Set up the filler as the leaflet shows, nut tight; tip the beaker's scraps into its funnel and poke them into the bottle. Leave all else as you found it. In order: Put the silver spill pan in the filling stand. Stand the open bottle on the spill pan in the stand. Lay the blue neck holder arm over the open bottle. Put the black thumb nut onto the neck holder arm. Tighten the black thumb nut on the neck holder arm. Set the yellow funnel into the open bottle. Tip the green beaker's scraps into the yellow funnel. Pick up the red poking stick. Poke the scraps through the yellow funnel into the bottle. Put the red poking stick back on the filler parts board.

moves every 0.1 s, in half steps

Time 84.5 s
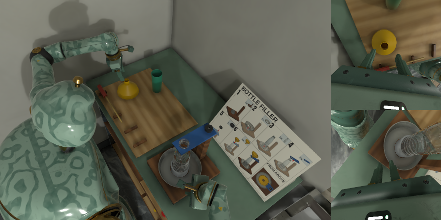C554 R529734330473589537509464593020e542667239 L451725472517598502509500400056e373678447

hold
hold
L501506502500500500484
L503512503
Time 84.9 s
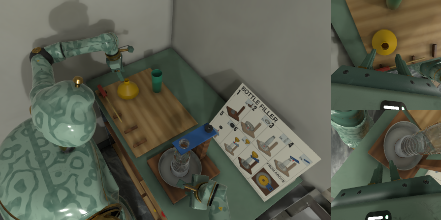C554 R529734330473589537509464593020e542667239 L451726473517598502509500400041e373678447

L507522506
L509528507
L511534507
L510536505
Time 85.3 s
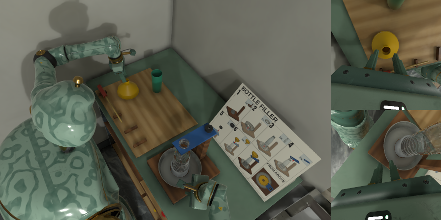C554 R529734330473589537509464593020e542667239 L453733474517599501509500400040e376682448

L508536503
L505532502
L504524499
L502516499
